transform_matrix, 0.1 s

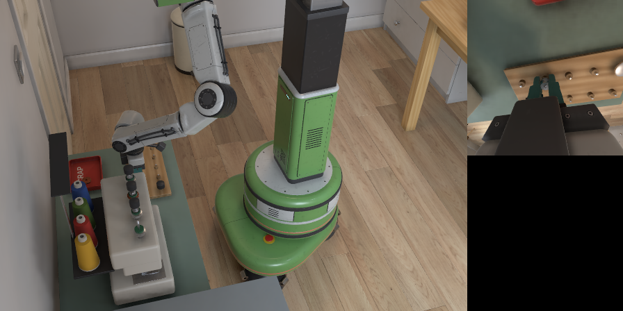R 560 106 755, 0 0 -100, -8 -100 0, 17. Base. Camera 709 1486 2128, -24 -69 -69, -94 33 0
matrix: 0.997 -0.083 -0.004 0.560 -0.083 -0.997 0.001 0.106 -0.004 0.000 -1.000 0.755; gripper: 0.017
base: 0.000 0.000 0.000

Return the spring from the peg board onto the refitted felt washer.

matrix: 0.996 -0.084 -0.004 0.561 -0.084 -0.996 0.000 0.107 -0.004 0.000 -1.000 0.769; gripper: 0.011
